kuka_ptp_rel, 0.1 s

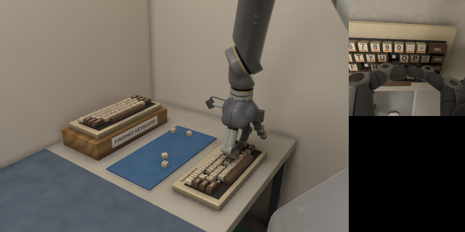R joints 5 37 -17 117 10 31 29, 515 -174 37, 3 -6 -100, 33 -94 7, 0, tips 0 -12 153, 30 122 160, 0 9 157, -30 120 162. Torso joints 812. Camera -16 405 497, 76 -51 -41, -56 -83 0

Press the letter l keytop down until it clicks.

PTP_REL {A1 0.01, A2 -1.19, A3 -0.02, A4 0.23, A5 -1.31, A6 1.00, A7 0.59}
GRIP(0.4)
